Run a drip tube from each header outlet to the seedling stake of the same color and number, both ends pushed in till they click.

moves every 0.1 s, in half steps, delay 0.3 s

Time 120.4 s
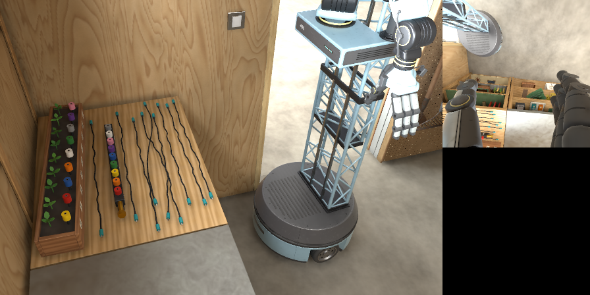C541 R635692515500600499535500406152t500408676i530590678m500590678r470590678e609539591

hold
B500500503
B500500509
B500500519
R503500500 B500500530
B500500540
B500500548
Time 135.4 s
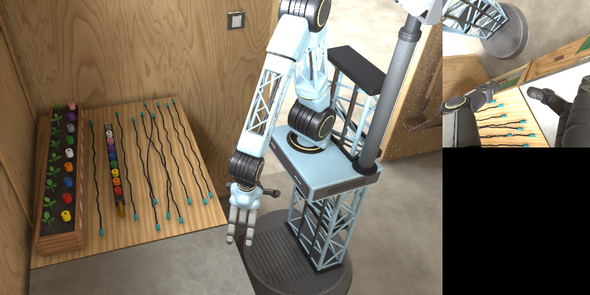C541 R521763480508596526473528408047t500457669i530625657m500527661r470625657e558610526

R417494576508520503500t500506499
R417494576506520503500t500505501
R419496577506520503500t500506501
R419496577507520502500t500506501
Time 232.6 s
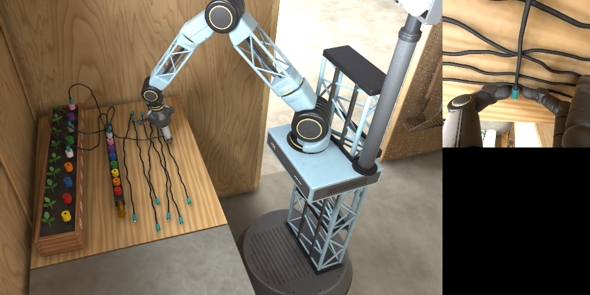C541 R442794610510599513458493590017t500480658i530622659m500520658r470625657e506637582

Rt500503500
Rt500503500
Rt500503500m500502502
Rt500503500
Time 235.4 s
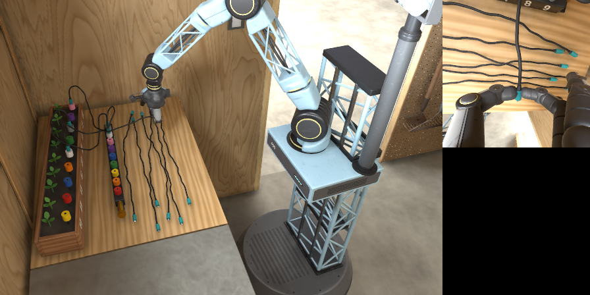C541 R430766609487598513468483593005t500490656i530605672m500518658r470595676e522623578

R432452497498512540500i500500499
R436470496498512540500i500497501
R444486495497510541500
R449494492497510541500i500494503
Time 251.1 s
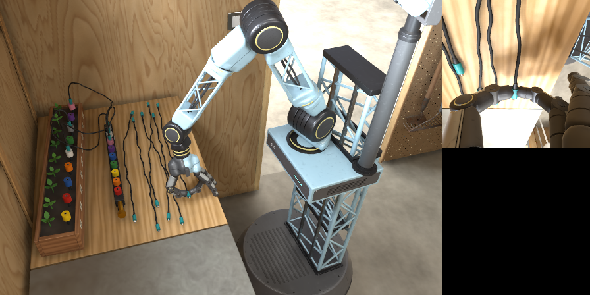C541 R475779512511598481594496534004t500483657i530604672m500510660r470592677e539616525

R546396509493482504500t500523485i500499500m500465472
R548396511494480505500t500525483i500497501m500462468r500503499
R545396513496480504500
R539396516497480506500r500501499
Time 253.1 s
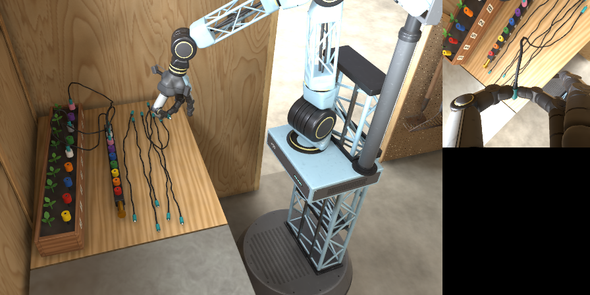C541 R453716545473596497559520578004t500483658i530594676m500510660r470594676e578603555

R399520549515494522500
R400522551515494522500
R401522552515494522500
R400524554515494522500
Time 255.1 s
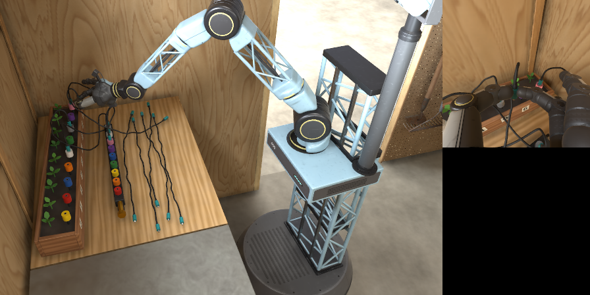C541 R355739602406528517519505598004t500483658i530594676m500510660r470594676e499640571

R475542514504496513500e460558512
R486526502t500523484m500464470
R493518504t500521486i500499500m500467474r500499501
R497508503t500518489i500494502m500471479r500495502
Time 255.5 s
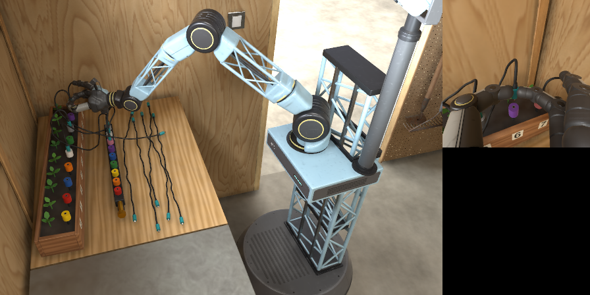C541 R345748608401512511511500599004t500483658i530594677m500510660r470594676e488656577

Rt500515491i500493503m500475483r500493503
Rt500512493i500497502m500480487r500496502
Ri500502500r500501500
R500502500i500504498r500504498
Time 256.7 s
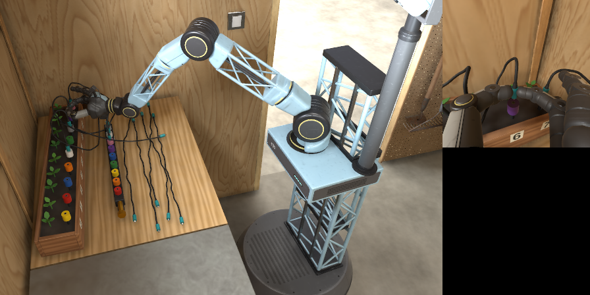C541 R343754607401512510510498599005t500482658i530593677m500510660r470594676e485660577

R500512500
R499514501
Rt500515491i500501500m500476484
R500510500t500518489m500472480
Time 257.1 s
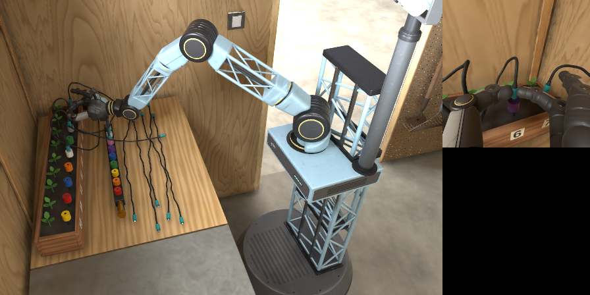C541 R343757607401512510510498599005t500482658i530593677m500510660r470595676e484661577

Rt500520487m500469477
Rt500522485m500466473
R500510500t500525482m500462467
R500516500
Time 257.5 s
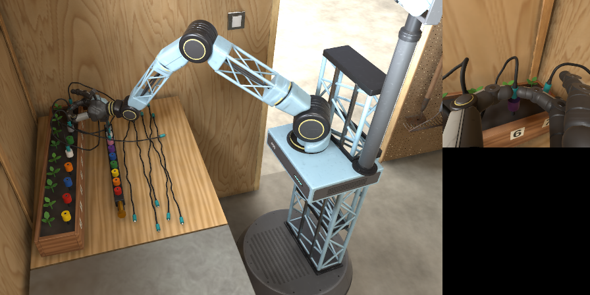C541 R343757608401512510510498599005t500482658i530594677m500510660r470595676e484662577

R500522500
R500532500
R503538500
R503532500
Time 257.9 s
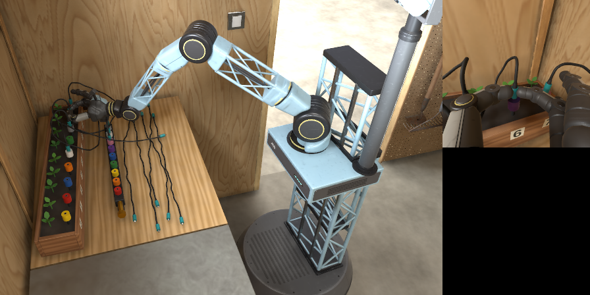C541 R343758608401511510510498599004t500483658i530594677m500510660r470595676e484662578

R503528500
R503516500
R503504500
R503498500
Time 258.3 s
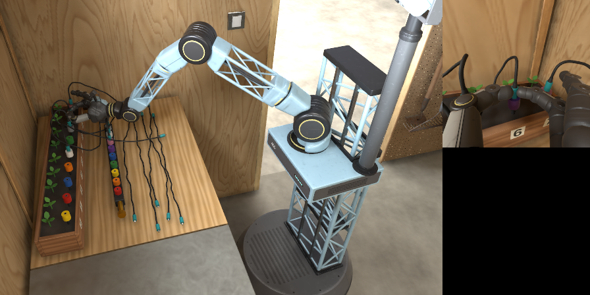C541 R343759607401511510510498599004t500483658i530594677m500510660r470595676e483664578

R503494500
hold
hold
hold
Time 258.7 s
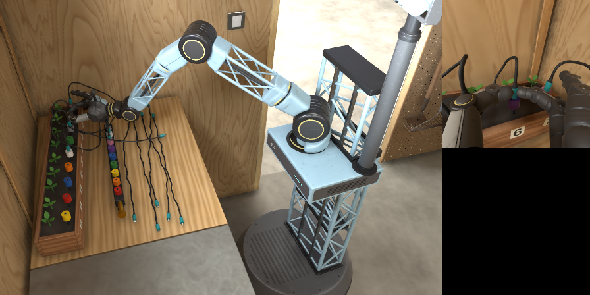C541 R343759607401513510510498599004t500483658i530594677m500510660r470595676e484662578

Rt500518488m500471479
Rt500506497m500490495
Rt500499500m500499500
Rm500501500
R500496500t500499499
Rm500500499
R500500500500500500500t500497499m500502499
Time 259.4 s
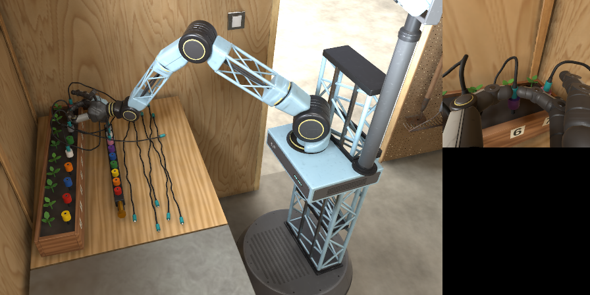C541 R343759608401512510510498599007t500481658i530594677m500511661r470595676e484662578

Rt500494500i500511494m500509499r500511494
R500500500t500493500i500517491m500511499r500519489
Rt500497500i500517490m500506499r500520488
Rt500501500i500516489m500501500r500518488
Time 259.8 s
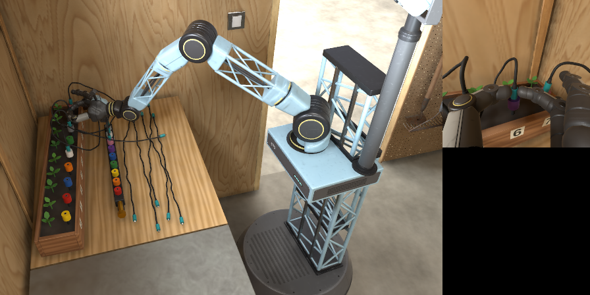C541 R343758608401512510510498599011t500479657i530595676m500513661r470595676e484662578

Ri500514489r500511492
R503500500t500499500i500511492m500502500r500507494
R514500498t500494500m500506500r500504496
R527494497499500499500t500491500i500503498m500509500
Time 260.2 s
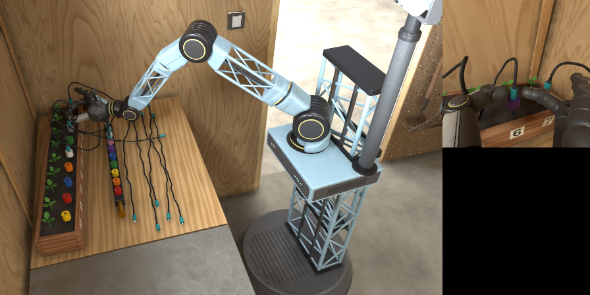C541 R343758608401512510510498599022t500475657i530616664m500521660r470619662e484662578

R541474495499500490500t500489501m500511500
R548452494498500480500t500489506m500511504e555420483
R548430494497500470500t500488511m500512509r500501500
R543426493496500463500t500489514m500511514
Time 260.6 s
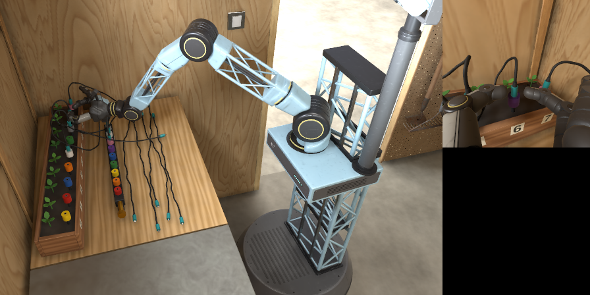C541 R346758607401513510510498599031t500471657i530625657m500526660r470624658e485660578

R540422496496500457500t500492512m500509512
R543424493499500457500t500496506
R558444490506502459500t500499502
R571472486513502461500
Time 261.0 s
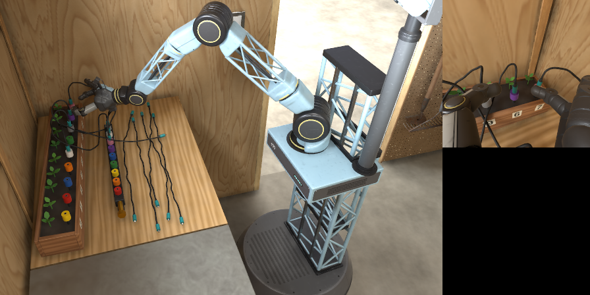C541 R356744606407534510510498599064t500456670i530624658m500543672r470625656e503638576

R579498482516502461500
R583514484516500461500
R584526491516498461500t500499500
R584530494513496461500t500499500
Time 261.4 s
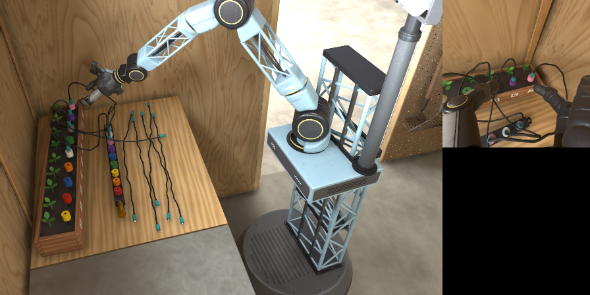C541 R370735604420558514510490599070t500453675i530624658m500546676r470625657e517626571

R582532495512494459500
R584534500509492459500e523490528
R582534504506490459500e518494538
R582536507503490459500e511498536
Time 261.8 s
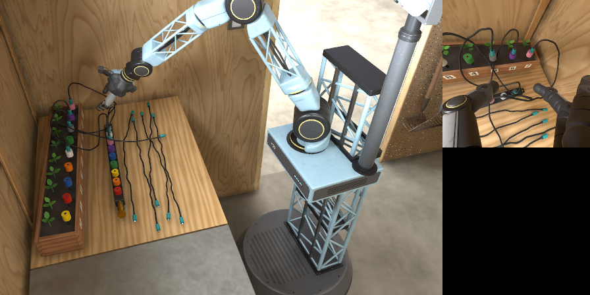C541 R385739603435573520505478598070t500452674i530624658m500546676r470625657e523622569

R579538506503488459500e506502533
R579542509500488459500t500502497m500498497e500506530
R579546512498488459500t500505492m500494492e493512531
R577550513496486460500t500508488m500492488e486516532
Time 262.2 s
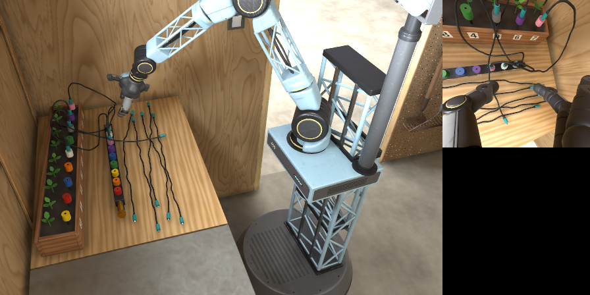C541 R403746603456587521493473596070t500452674i530624658m500546676r470625657e527619574

R573554512496486460500t500510486m500491487e480520534
R569558513495486462500t500510490m500491491
R563564513493486463500m500490496
R556568514493486466500t500504498m500490499
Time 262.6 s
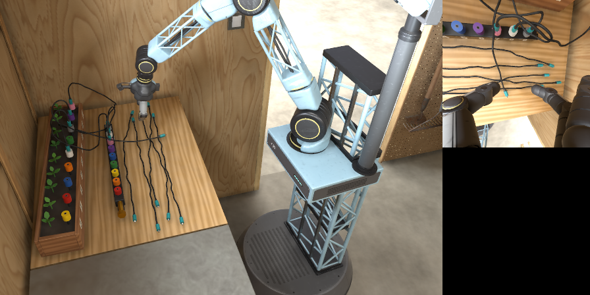C541 R421756606480596518477477595058t500457668i530624658m500539669r470625657e527621580

R541564509494490473500t500502500m500495500
R522558504496494484500t500503501m500495500
R510542502499498493500t500505502m500496500
R503526500t500506501
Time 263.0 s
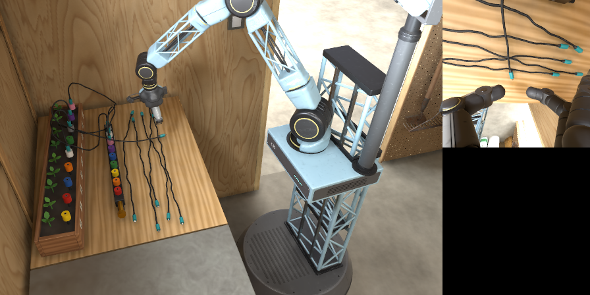C541 R436770609506599514462490592034t500469656i530624658m500526660r470625657e519628588

R500510500500500500500
R501504499t500504500
Rt500500499m500497499
R500500500t500506497i500498502m500487494r500497503
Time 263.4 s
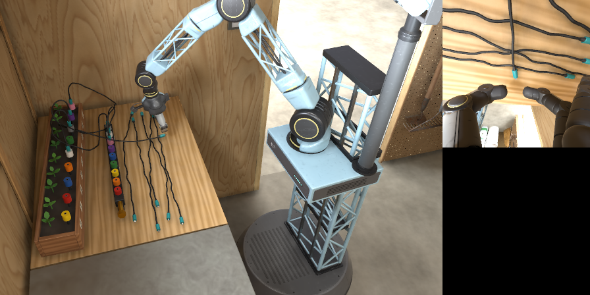C541 R438778609511599513460493591025t500473658i530624658m500522660r470625657e515631589

R500504500t500501500i500501499m500500501r500499500
R497520500500494497500t500501501m500504502r500500499
R497540500500490494500r500502498
R494556500502488493500e464534514
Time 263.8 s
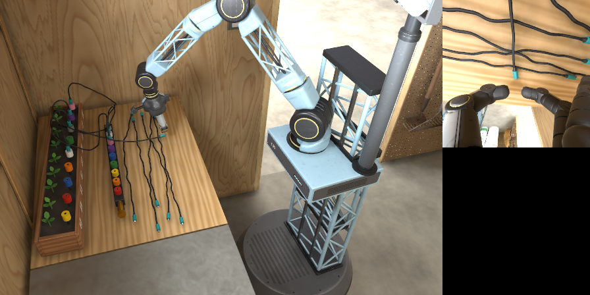C541 R438778609511599513460493591014t500477656i530623659m500514657r470624658e515631589

R494560500502486493500i500502498
R497552500
R499540499
R500524500
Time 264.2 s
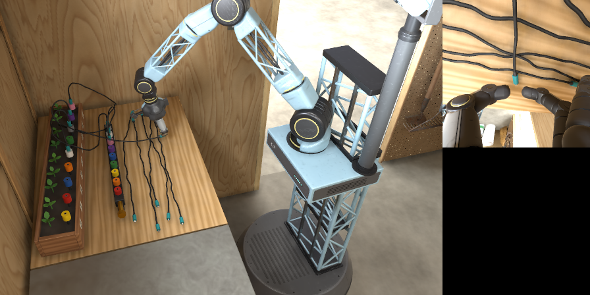C541 R437787609514598514453494588021t500477658i530623658m500521660r470625656e508638591

R500514500
R501508499i500503497
hold
Rt500504500i500502498m500497501
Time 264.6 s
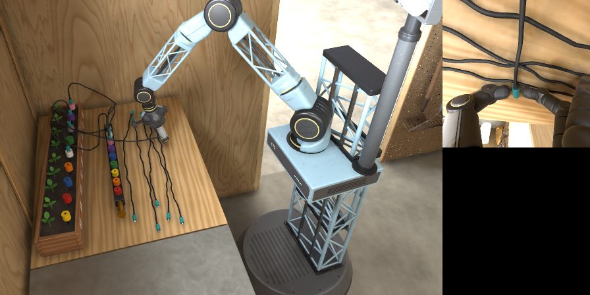C541 R437794609515598515451494587020t500477658i530623659m500520659r470625657e505641591

Rt500505500m500496501
Rm500501501
Rt500504501
hold
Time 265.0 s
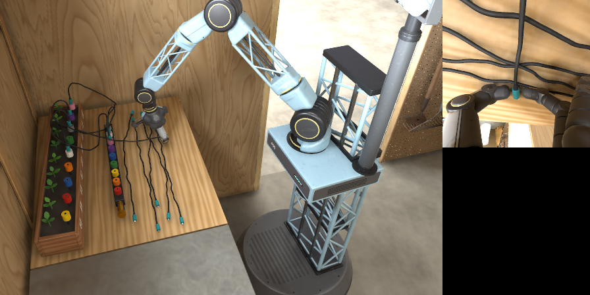C541 R437794609514598515451494587018t500478657i530623659m500520659r470625657e505641591

Rt500503500
Rt500503500
Rt500503500
Rt500503500
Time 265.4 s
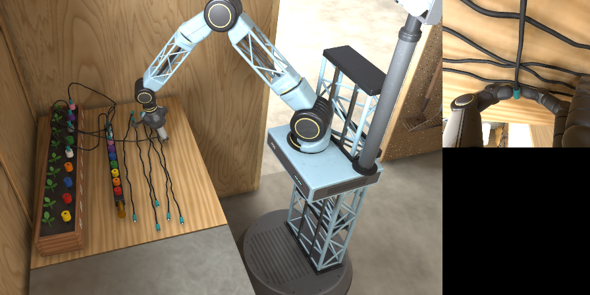C541 R437794609514598515451494587015t500483658i530623659m500521659r470625657e505641591

Rt500503500
Rt500498500
Rt500506495i500499500m500486494r500496503
Rt500515489i500496503m500472484r500493506
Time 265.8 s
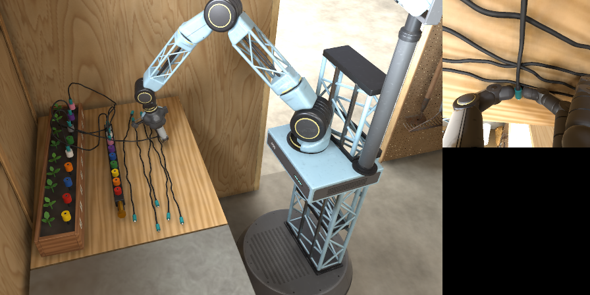C541 R437794609514598515451493587011t500486657i530623658m500521659r470625657e505641591

Rt500522484i500493506m500464474r500493506
Rt500522485i500490508m500466475r500492506
Ri500489509r500492506
Rt500522485i500490508m500465475r500492505
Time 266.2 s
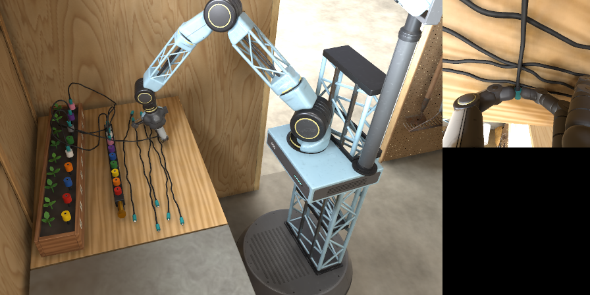C541 R437795609514598516451493587006t500487656i530622659m500517658r470621659e505641591

Rr500492505
Ri500489508r500492505
R501500499t500522484i500489508r500492505
R501492499i500490507m500464473r500492505
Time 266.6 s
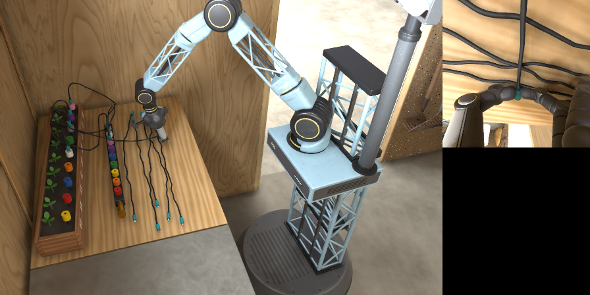C541 R437795609513598516451493587005t500488656i530621660m500517658r470610668e505641591

R501478499i500492506r500491504
R501460499i500492506r500493503
R496438498497502506500t500521485i500492505m500465475r500495502
R487416498498504515500t500519488i500492505m500469480r500494503
